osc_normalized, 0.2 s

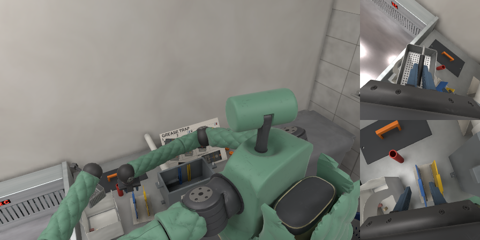R 658 260 174, 30 -16 -94, -43 -90 1, 47. L 686 467 347, 62 8 -78, 20 -98 6, 12. Base. Camera -331 631 1304, 66 -49 -56, -63 -78 -6

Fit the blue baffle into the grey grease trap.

[0.000, 0.000, 0.000, 0.000, 0.000, 0.000, 0.15, 0.003, -0.002, 0.004, 0.008, 0.014, 0.000, 1.00, 0.000, 0.000, 0.000]
